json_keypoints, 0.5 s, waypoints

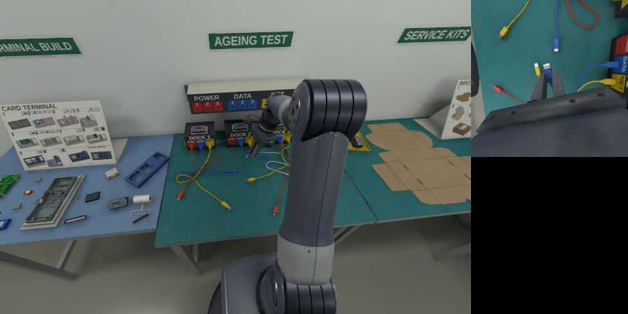R 526 21 121, -11 36 -93, 96 28 0, 13. Base. Head -6 47. Camera 20 145 654, 68 -7 -73, -10 -99 0
{"arm": {"points": [539.2, -22.2, 232.8, 510.3, 16.0, 121.5, 542.5, 25.2, 121.4]}, "base": [0.0, 0.0, 0.000], "head": [-0.104, 0.821]}

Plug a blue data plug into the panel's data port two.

{"arm": {"points": [549.9, -15.9, 267.2, 554.4, 31.5, 156.6, 573.7, 24.9, 156.4]}, "base": [0.0, 0.1, 0.000]}
